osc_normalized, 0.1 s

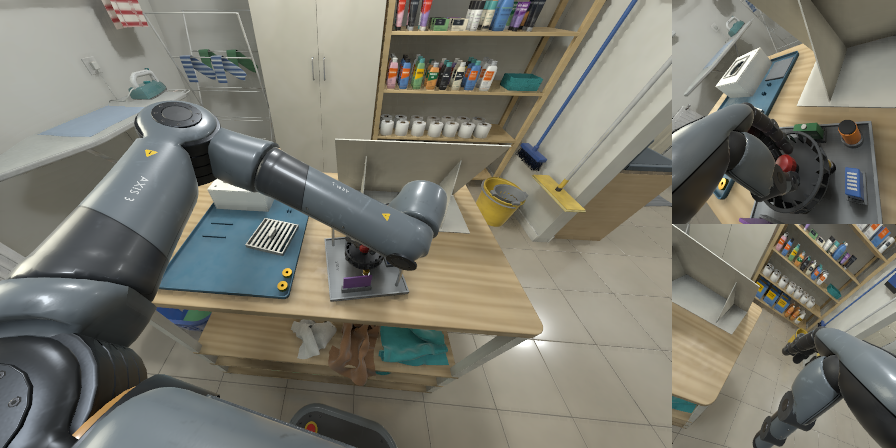R 380 -420 371, 1 0 -100, 100 0 1, 96, tips 17 -13 122, 29 106 123, 6 107 125, -18 107 121. L 489 37 85, 1 -1 -100, -53 -85 0, 23, tips 17 -25 123, 25 -65 125, 6 -64 125, -13 -40 66. Base. Head 15 45. Camera 129 19 512, 68 18 -71, 25 -97 0

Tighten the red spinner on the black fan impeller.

[0.000, 0.000, 0.000, 0.000, 0.000, 0.000, -1.00, 0.000, 0.000, 0.000, 0.000, 0.000, 0.000, 0.000, 0.000, 0.000, 0.000, 0.000, 0.000, -0.004, -0.007, -0.001, -0.009, -0.004, -0.211, 1.00, 0.006, -0.065, -0.025, -0.007, 0.031, -0.012, 0.000, 0.034, -0.012, 0.001, -0.001, -0.015, 0.000, 0.000, 0.000, 0.000, 0.000]
